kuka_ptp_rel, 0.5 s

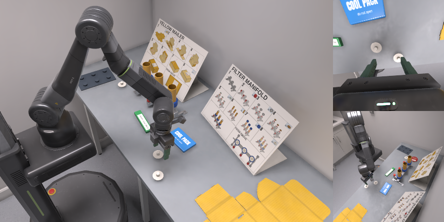R joints 38 42 95 -3 47 -34, 372 -337 109, -6 1 -100, -4 -100 0, 70. Torso joints 490. Base. Camera -38 -951 1087, 41 57 -71, 82 -58 0

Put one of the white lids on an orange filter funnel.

PTP_REL {A1 7.67, A2 5.49, A3 0.64, A4 2.57, A5 -8.21, A6 -11.95}
